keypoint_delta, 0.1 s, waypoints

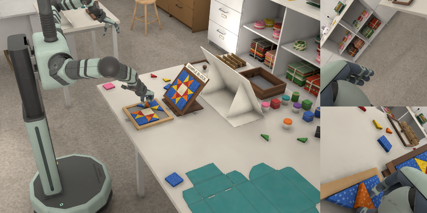R -70 1048 1521, -1 100 1, 65 -1 76, 10, tips 13 23 104, 13 54 106, 5 37 56, -8 35 50. L -314 878 2085, -1 100 0, -86 -1 -50, 81, tips 13 10 103, 18 -89 104, 3 -89 105, -11 -90 102. Base. Camera 1929, 0 57 82, 100 0 0

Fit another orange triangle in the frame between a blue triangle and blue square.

R500501500497499496503499503t500499500i500501500m500500501r500500500 L499500499502500501503499500 B500501500
